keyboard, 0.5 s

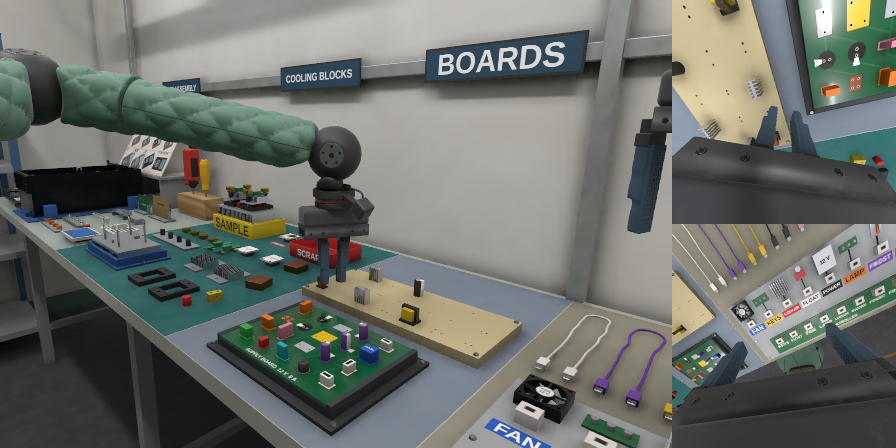R 296 77 307, 0 100 0, 49 0 -87, 110. L -1 256 694, 0 100 0, -95 0 -32, 20. Camera 308, 0 23 97, 100 -1 0

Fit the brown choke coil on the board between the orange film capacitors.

R> w1 L> a17 f7 w53 q23
